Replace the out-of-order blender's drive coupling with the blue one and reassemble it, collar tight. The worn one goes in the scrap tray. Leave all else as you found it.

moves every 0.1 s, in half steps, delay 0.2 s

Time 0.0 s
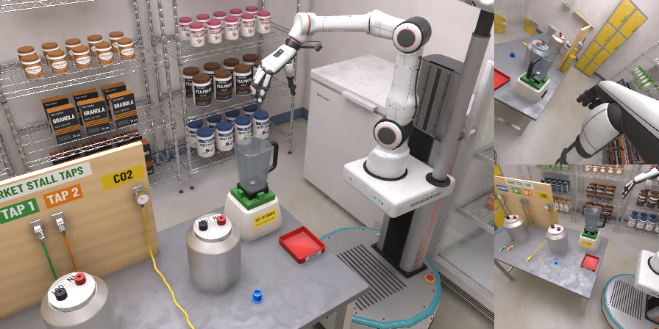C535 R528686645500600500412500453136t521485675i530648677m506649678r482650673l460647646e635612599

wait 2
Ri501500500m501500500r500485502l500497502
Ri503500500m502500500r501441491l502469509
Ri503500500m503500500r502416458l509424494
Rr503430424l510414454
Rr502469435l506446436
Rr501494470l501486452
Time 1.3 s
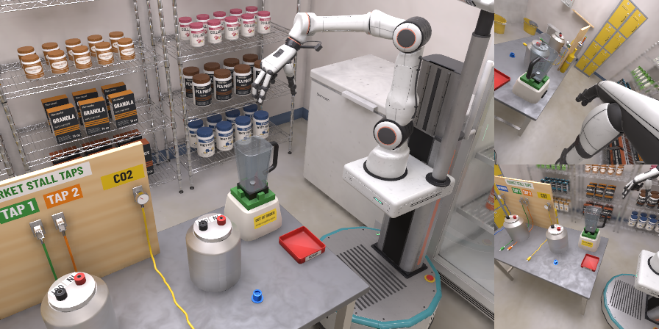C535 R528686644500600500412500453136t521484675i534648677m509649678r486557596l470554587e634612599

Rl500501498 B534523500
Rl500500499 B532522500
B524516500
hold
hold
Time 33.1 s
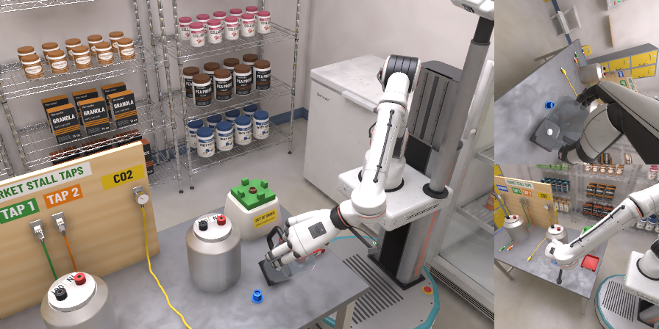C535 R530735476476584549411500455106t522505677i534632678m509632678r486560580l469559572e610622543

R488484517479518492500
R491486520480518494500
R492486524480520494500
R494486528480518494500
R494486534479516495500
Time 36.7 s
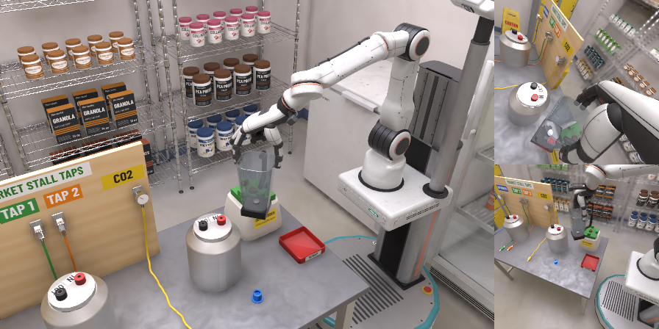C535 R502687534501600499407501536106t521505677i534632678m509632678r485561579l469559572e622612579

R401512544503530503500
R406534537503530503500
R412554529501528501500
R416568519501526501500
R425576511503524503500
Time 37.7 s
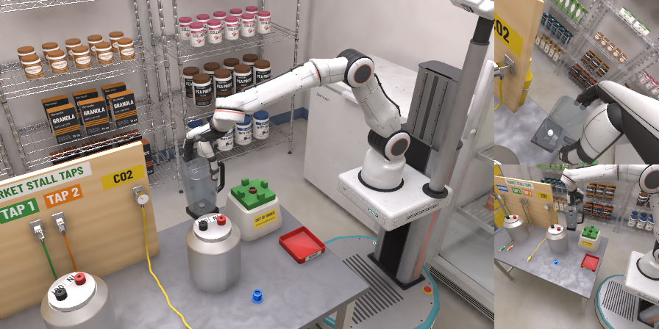C535 R457713548501600500437501577106t521505677i534632678m509632678r485561579l469559572e574632561

R476570492500510503500
R492552497
R500534500
R503514500
hold
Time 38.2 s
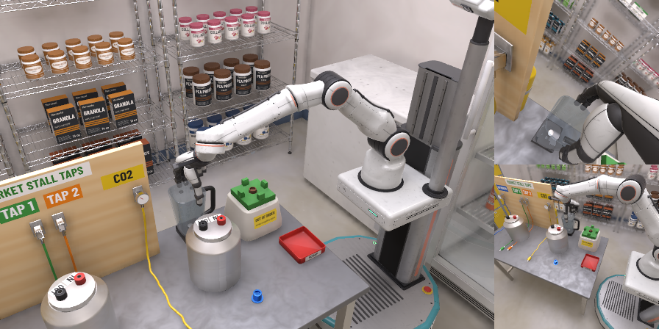C535 R449733546500600500446501584106t521505677i533632678m508632678r486561579l469559572e565642557

hold
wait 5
R503498500
R503502500
R501496501
hold
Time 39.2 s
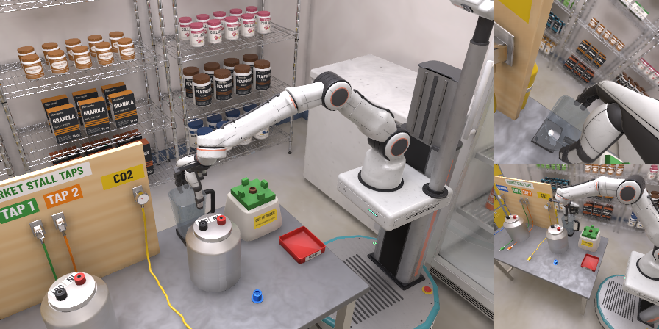C535 R449735546500600500446500584106t521504677i533632678m508631678r486561579l469559572e565642556

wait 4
R503494500t500531499i500483501m500486499
R503496500t500514501i500493501m500494500
R501496501t500499500i500501500m499500500l500500501
Rm500501500l500500501
Rt500499500i500502500m500502500l501500500
R501494501t500499500i500502500m500502500l501500500
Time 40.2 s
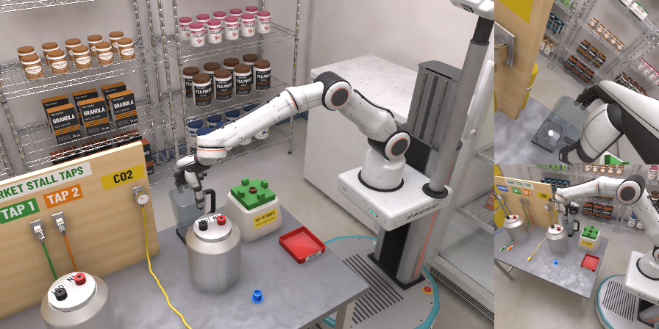C535 R449735546500600500446500584110t521502677i534634678m508633678r486561580l468559573e565642557

R503478500t500497500i500504500m500504500
R506458503t500495500r500499502l500499502
R522442509t500489500i500504501m501508500r500497508l501496504
R543440517t501487499i500506500m501512500r500498505l500498504
R570460524m501510500r500496506l501498507
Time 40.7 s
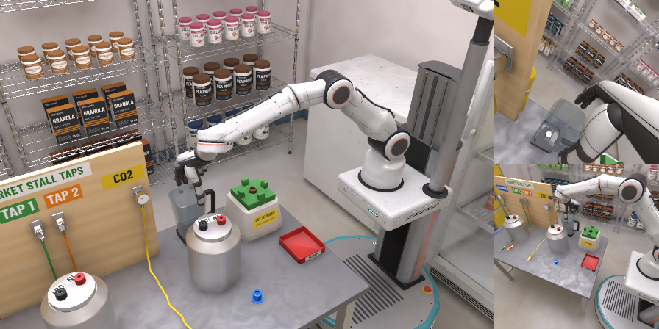C535 R450727546500600500446500584123t521494677i534639679m508638678r486560583l469558575e568639558

R590486530t500497499i500506499m500505500r500497505l501499506
R600504535l501499505
R597508535r500500503
R597510535r500501502l501500502
R597510535r500501502l501500502
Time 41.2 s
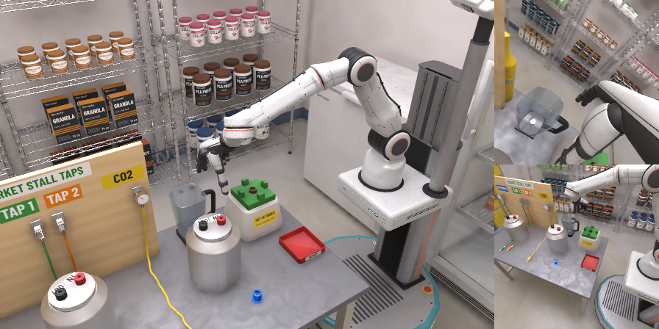C535 R473723554499600499445500584136t521486675i534647677m509648678r486556591l469555583e587623565

R600510535r500501502
R598510536r500501502
R594512535
R588514532r500500501
R565522521
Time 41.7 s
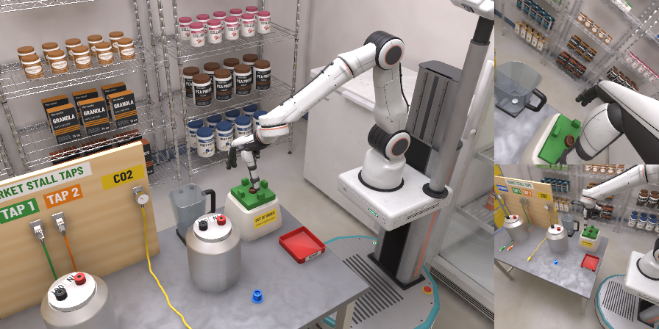C535 R500726564499600499445500584136t521486675i534647677m509648678r486557594l470555585e608614574

R539526512
R517518506
hold
hold
hold
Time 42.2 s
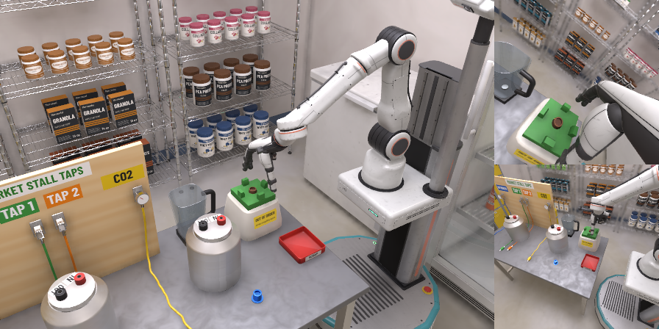C535 R510731567499600499446500584136t521486675i534647677m509648678r486557594l470555585e615613576

R500516497
R499532496
R500540497
R500538500t500507501i500496501m500498500
R501538501t500512501i500490501m500492500
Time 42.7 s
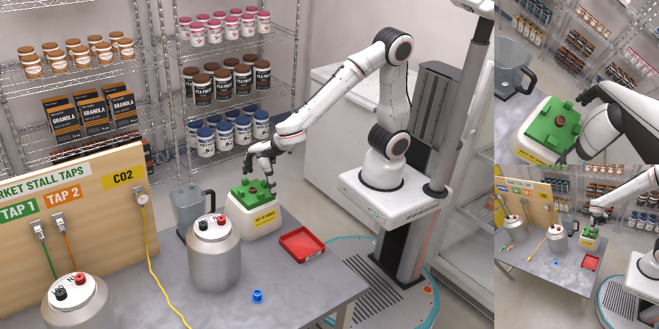C535 R510736566500600500446500584136t521486675i534647677m509648678r486557594l470555585e611614574

R501534501500500500500t500515501i500487500m500489500
R501520501t500512500i500490499m500489500
Ri500503500m500488500
Rt500502501i500501501m501500500
Rt500510501i500492501m500498500r500500498l500500499
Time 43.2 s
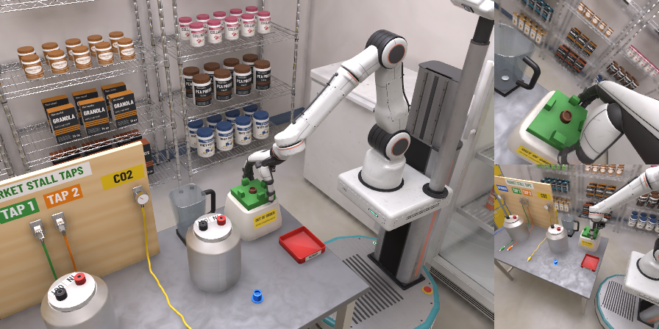C535 R510744566500600500446500584116t521499676i534637678m509636678r486557594l470555585e607615572

Rt500518502i499487501m500494500r500500496l501500496
Rt501524501i499487501m500489500r500500496
R500496500r500500496l501501496
R500480500r500500496l501501496
R503460500r500500496
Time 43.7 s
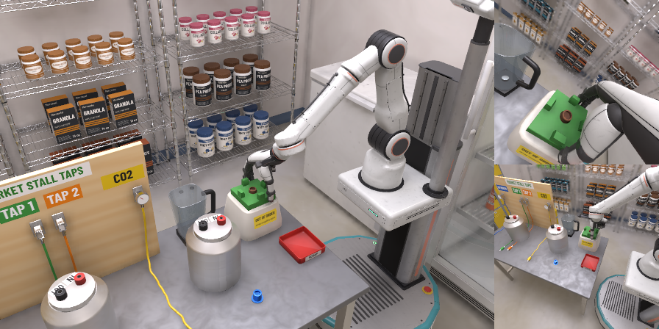C535 R510743566500600500446500584114t521500677i534636678m509636678r486557590l470556581e607615573

R503444500500498500500r500501496l500501497
R503438494500496500500r500501496l500501497
R515440466500492500500
R530452436500486500500r500501496l500501497
R539484416500482500500
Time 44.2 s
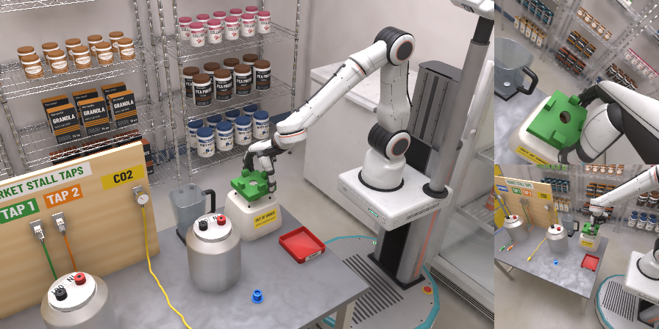C535 R511730563500600500443500582114t521500677i534636678m509636678r486558583l470557575e615613576

R543514406500478500500
R545534405499476499500m499490500r499502498l500501499
R546538406499474499500
R546542406497472497500
R545542408496472498500
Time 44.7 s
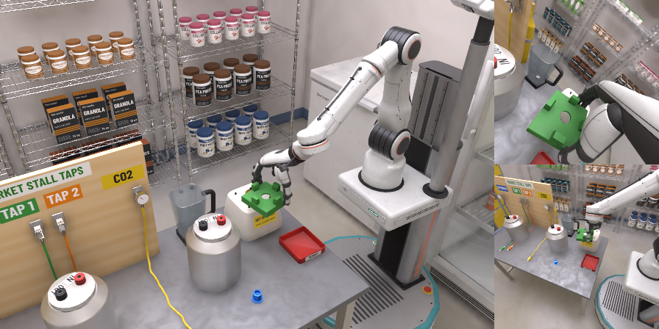C535 R522733538499600501427499569114t521500677i534636678m509636678r486560580l469559573e618613573

R543540406496470498500
R545540408499470499500
R545542408499470499500
R545544408496472498500
R542552410496474498500
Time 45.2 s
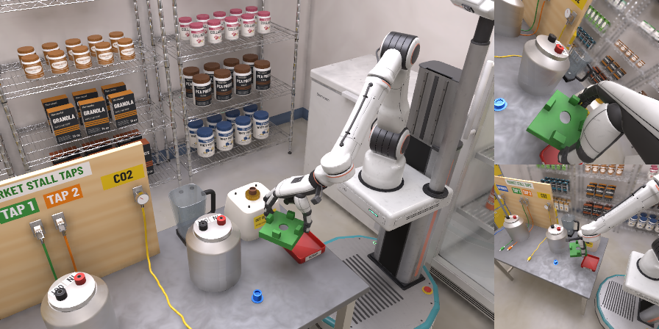C535 R534744513499600502412499547114t521500677i533636678m509636678r486560580l469559573e614614564

R537560417496474498500
R533576430496476498500
R528586446496480498500
R518586466496484498500
R509578483497490500500
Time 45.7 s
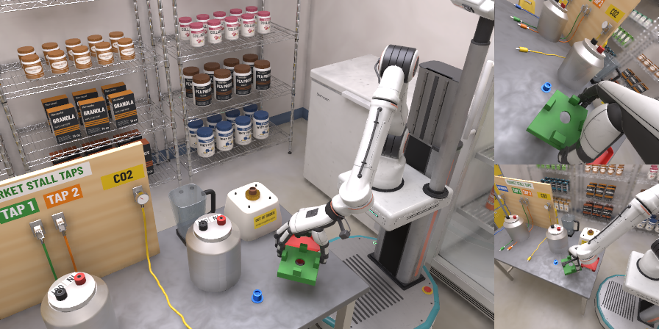C535 R543762492500600501403499526114t521500677i533636678m509636678r486560580l469559573e609620548

R504558496
R501538501497498500500
R501518504
hold
hold
